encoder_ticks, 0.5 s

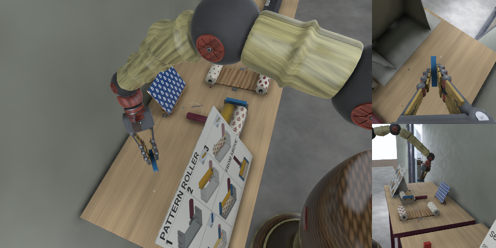R joints 15 66 4 63 20 67 30, 708 -92 116, -22 39 -90, 84 55 3, 15. Torso joints 405. Base. Camera 394 214 839, 26 -52 -81, -95 -27 -13
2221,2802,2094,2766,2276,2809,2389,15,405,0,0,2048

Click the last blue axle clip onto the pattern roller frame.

2274,2750,2115,2818,2156,2840,2157,7,405,0,0,2048
